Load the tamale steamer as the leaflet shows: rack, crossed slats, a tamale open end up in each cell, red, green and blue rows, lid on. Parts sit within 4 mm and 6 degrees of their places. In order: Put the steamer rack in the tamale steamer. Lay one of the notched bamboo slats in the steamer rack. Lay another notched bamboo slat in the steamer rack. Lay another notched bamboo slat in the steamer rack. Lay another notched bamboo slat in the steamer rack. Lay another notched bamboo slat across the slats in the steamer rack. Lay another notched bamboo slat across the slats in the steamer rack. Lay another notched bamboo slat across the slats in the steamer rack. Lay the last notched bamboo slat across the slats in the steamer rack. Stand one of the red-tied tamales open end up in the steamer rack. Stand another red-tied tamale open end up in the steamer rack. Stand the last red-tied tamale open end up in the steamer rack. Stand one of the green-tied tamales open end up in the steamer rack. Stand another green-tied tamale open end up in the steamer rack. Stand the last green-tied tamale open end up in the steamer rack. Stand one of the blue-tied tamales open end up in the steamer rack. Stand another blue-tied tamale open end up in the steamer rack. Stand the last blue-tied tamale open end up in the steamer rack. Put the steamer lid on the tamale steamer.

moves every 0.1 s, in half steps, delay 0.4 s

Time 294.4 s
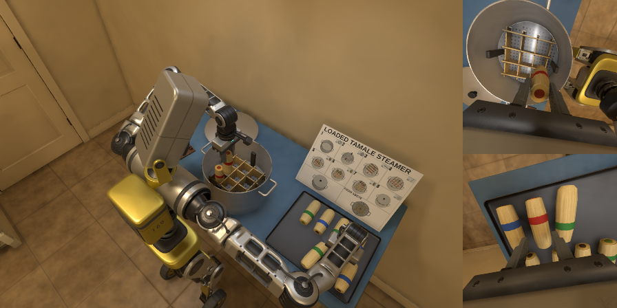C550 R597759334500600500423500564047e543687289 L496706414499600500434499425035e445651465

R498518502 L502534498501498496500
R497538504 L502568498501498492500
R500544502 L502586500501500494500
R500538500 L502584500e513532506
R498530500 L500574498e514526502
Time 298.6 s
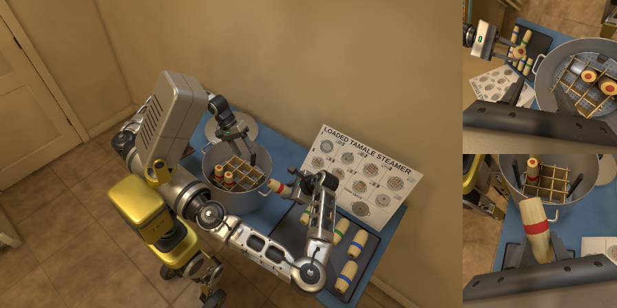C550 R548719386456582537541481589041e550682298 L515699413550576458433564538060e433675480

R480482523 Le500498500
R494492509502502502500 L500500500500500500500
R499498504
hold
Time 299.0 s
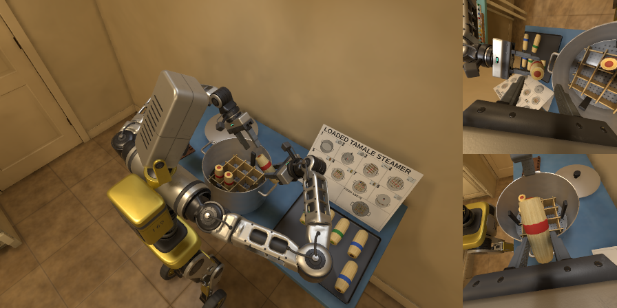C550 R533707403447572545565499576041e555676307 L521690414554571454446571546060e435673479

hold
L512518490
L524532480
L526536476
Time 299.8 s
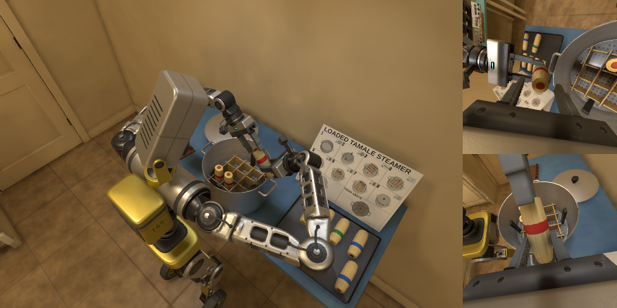C550 R532706405446571546566500575041e555676308 L525695411553571454446571546060e439675477

hold
hold
L500498500500500500496
hold
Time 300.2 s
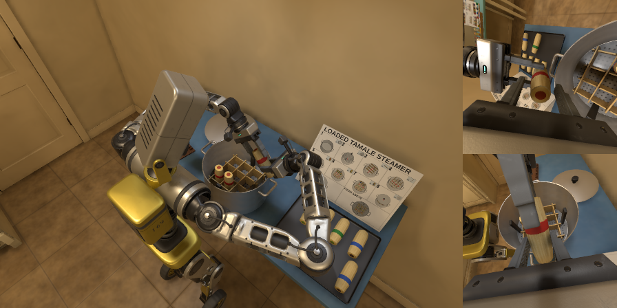C550 R532706405446571546566500575041e555676308 L528699408553571454446571546060e442677476

L500500500500500500496
hold
L500500500500500500496
hold
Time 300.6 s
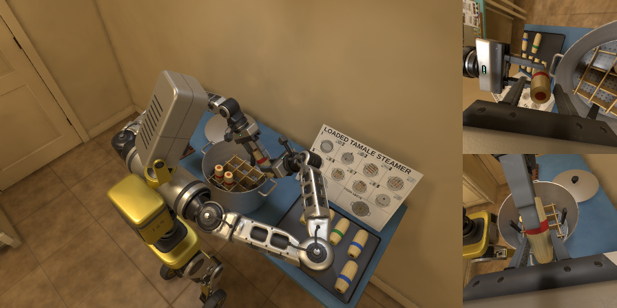C550 R532706405446571546566500575041e555676308 L528698408553571454446571546056e442677476

L500500500500500500496
hold
L500500500500500500496
hold
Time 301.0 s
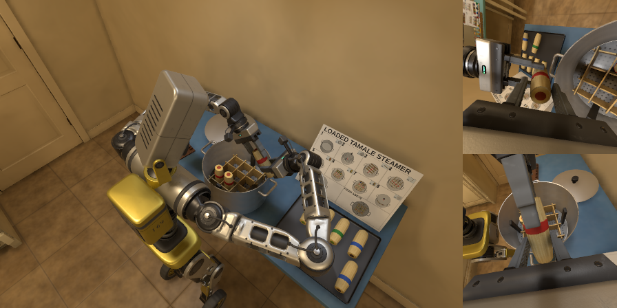C550 R532706405446571546566500575041e555676308 L528698409553571454446571546049e442677476

L500500500500500500496
hold
L500498500500500500496
hold
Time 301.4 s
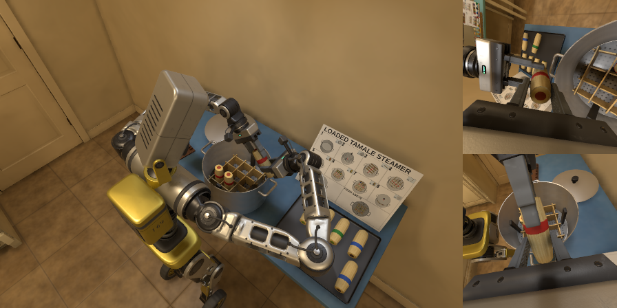C550 R532706405446571546566500575041e555676308 L528699409553571454446571546041e442677476

R500500500500500500517 L500500500500500500496
hold
hold
L500498500498500500496
hold
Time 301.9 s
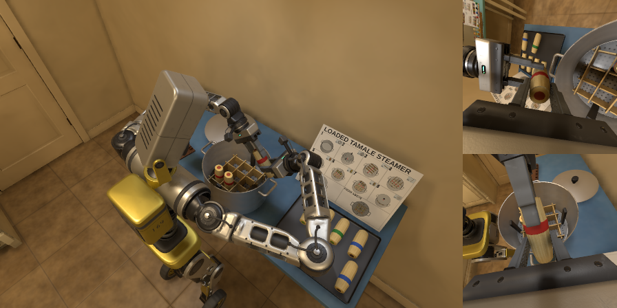C550 R532706405446570546566500575041e555676308 L528698409553571454446570546037e442677476

hold
hold
R529486483
R558478467501496496500 L498500500500498502500
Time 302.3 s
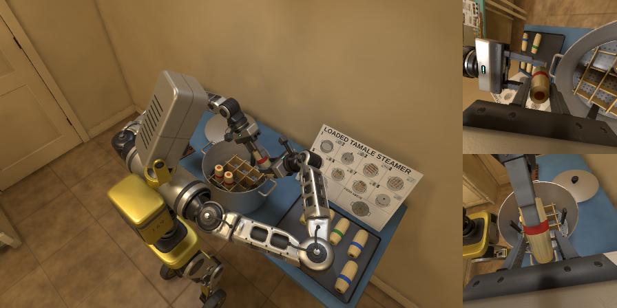C550 R532706405446571546566500575058e555676308 L528699408553571453446571546036e442677476

R574504468505484483500 L489504496497484518500
R577540477508470467500 L477510494494468535500
R574558484507460459500 L473512493491458543500e511456486
R567560487508454455500 L474512496492452545500e514450480
R565560487506450454500 L474510496494448546500e516452476
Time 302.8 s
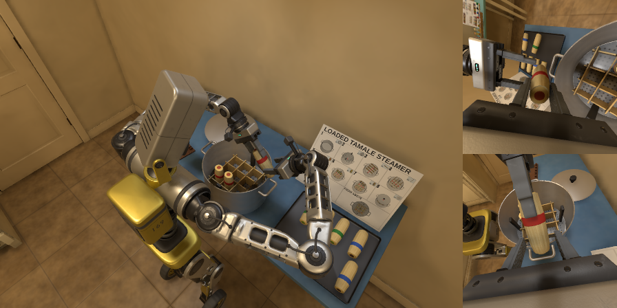C550 R540703400447572546564498577058e554677306 L527699409552572454444570545036e442675475

R567558487503448456500 L474508496497446544500e519456473
R567556489501448460500 L474510496499444540500e519458471
R565558487500446462500 L476510498502442539500e517460470
R565558487498444461500 L474508498504442537500e518462467
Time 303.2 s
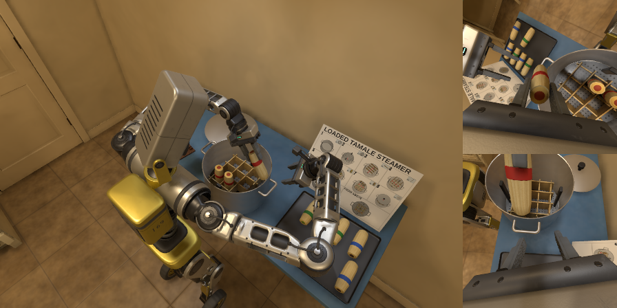C550 R554714397457582537538479590058e555677308 L522701407542583464417551522036e444668473

R565556487496444463500e509498528 L474506496506440536500e518464465
R563558488492442466500 L474508496509440532500e519464463
R559562488489442470500 L474508496511440528500e519466461
R548572490489442472500 L476506496512444524500e517470462
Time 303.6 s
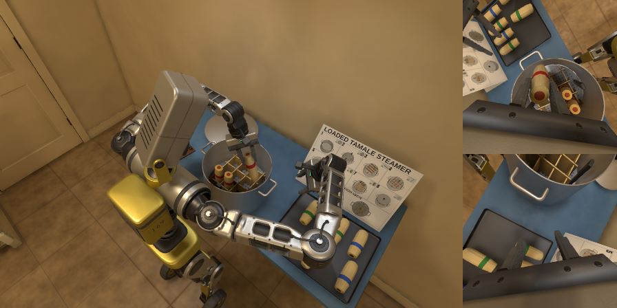C550 R568726394471593524493473596058e558677314 L517703407526594478404523483036e448659466

R538576490488444474500 L476506496513452520500
R523578494491460482500 L480506497508470514500
R512576498493478491500 L485504495503486505500
R504554501 L490502496
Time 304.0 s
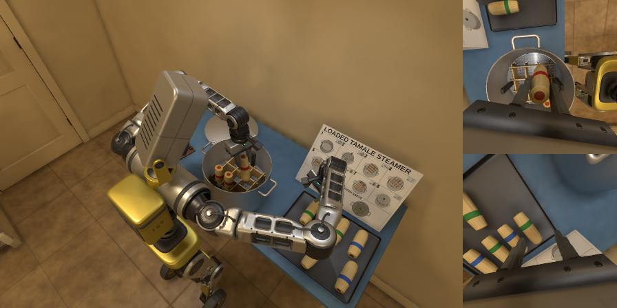C550 R582739391487599510448485584058e560677320 L511705406510599492418503443036e452651458

R500526500500498498500 L496500499500500500500
R500508500
hold
hold
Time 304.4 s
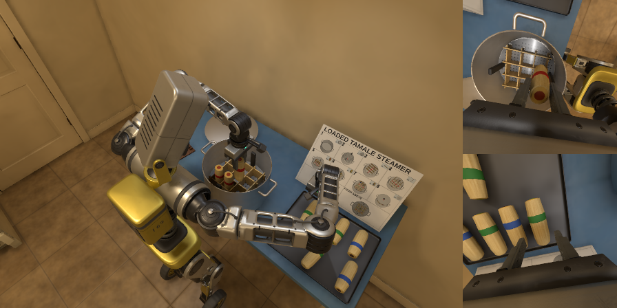C550 R588756390499600500424499565058e561681326 L507706405500600500434500425036e454648454

hold
R498520500 L500532498502500500500
R498540500 L502568498504498499500
R498546500 L502586498e516528503
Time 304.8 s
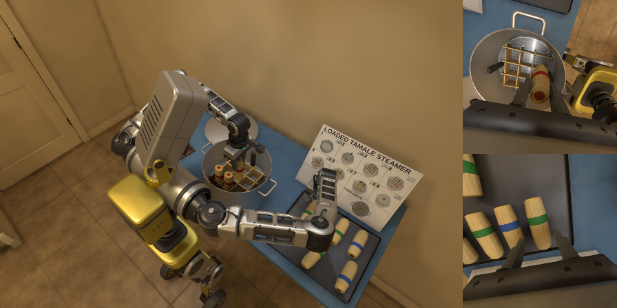C550 R588760390500600500423500564058e561682326 L506707405500600500434500425036e454648454

R500538500 L500586500e516530503
R500528500 L498574500e513530504
R500520500500500500496 L498560500e512526502
R500510500 L500556500e512524500
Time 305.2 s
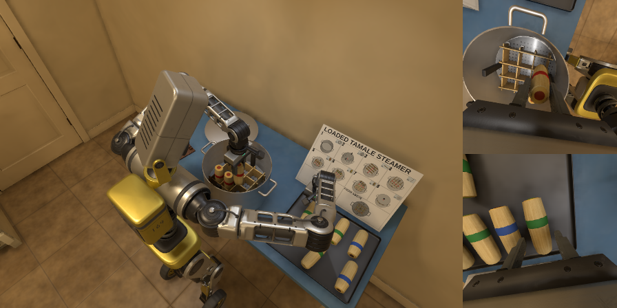C550 R587765390500600500423500564058e561684327 L507716405501600502435502424036e456651454

R500504500500500500496 L500556500
R500500500500500500496 L500548500
R498500500500500500496 L500536500
R498498500500500500496 L500526500
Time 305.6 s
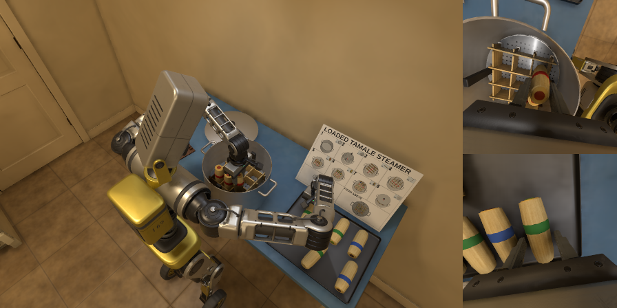C550 R587771390500600500423500564054e562686329 L507733405501600502435502424036e459658455

R500498500500500500496 L500518500
R500500500500500500496 L500510500
R500500502500500500496
L500502500500500500510
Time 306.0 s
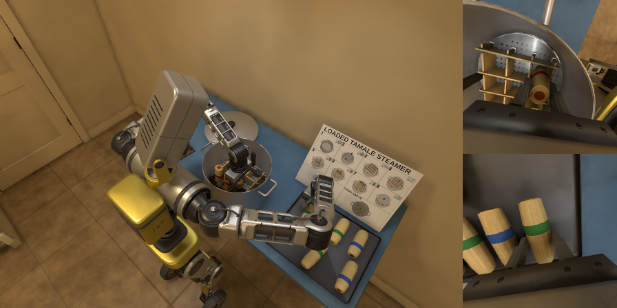C550 R587771390500600500423500564046e562686329 L507742405501600502435502424036e461663455

R500500500500500500496 L500502500500500500507
hold
R500500500500500500506
hold
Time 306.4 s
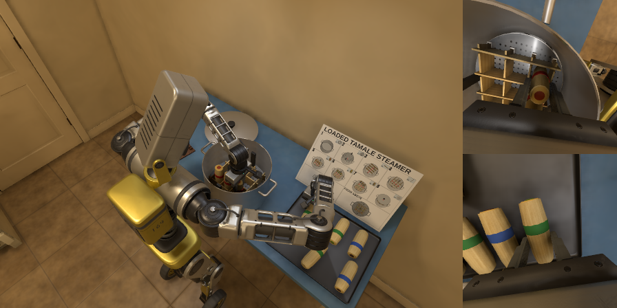C550 R587771390500600500423500564042e562686329 L507743405501600502435502424044e462663455

hold
R500474500 L500476500
R500444500500502500500 L500452500498500500500
R496416501505512505500 L500430500495490495500e479462507
R487402504508526512500 L504420501491478492500e470456511
R476402508511542518500 L508428501484462487500
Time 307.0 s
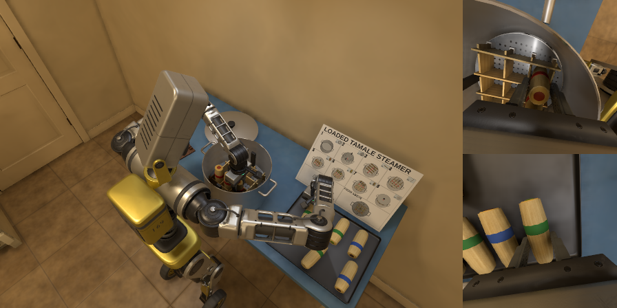C550 R587770390500600500423500564041e562686329 L507743405501600502435502424043e461663455

R464410510512554524500 L511446504478448484517
R451420514511558528500e491480470 L515456507474440483500
R442426517509558532500 L517456509470440485500
R432434519506558534500 L516456511468442486500
